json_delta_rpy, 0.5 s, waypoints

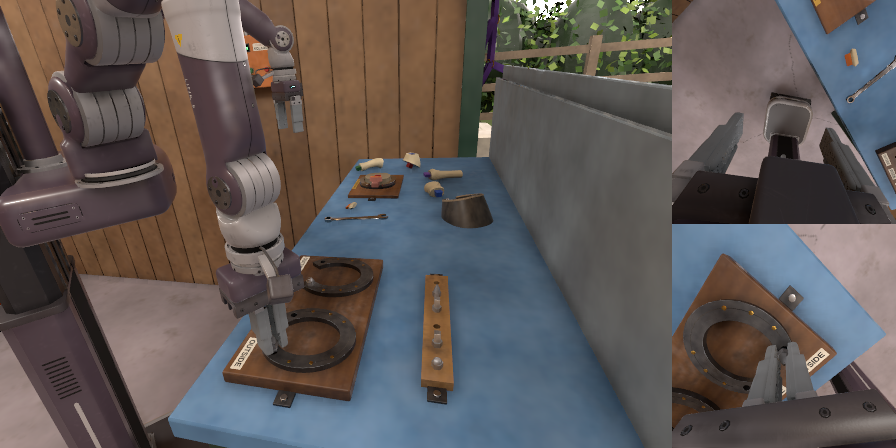R 178 -483 54, -1 1 -100, -99 -11 1, 12. L 508 113 238, 0 0 -100, 0 -100 0, 94. Base. Camera 73 -873 390, 45 80 -40, 85 -52 -8

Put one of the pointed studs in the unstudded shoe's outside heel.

{"right": {"position": {"x": -0.8, "y": 0.0, "z": -1.6}, "grip": 0.00}, "left": {"position": {"x": -0.2, "y": 0.1, "z": 0.1}, "rotation": {"roll": -0.1, "pitch": -0.1, "yaw": 0.0}}, "base": {"forward": -0.1, "left": 0.0, "turn_left": 0.0}}
